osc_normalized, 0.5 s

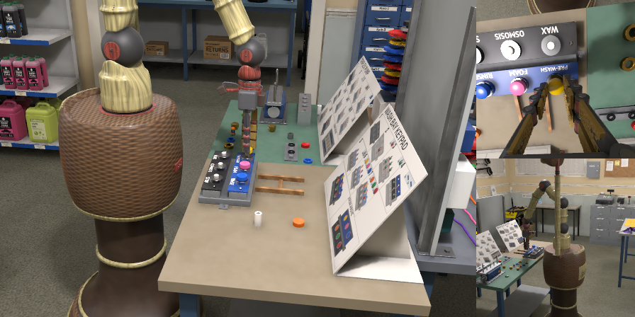R 439 -28 917, 0 0 -100, -8 100 0, 28. Base. Camera 736 -1305 1498, -22 87 -43, 97 26 2

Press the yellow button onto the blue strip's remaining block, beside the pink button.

[0.003, -0.002, -0.083, 0.000, 0.000, 0.000, 0.99, 0.000, 0.000, 0.000]
